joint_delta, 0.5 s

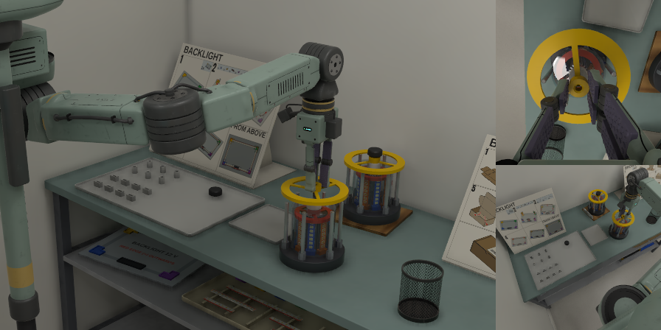R joints 86 98 -85 86 -83 96 -99, 646 -382 178, 0 -1 -100, 98 18 -1, 24. Torso joints 584. Camera -604 -1301 827, 70 61 -37, 67 -75 2

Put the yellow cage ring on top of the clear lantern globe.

R501494494503495493500492
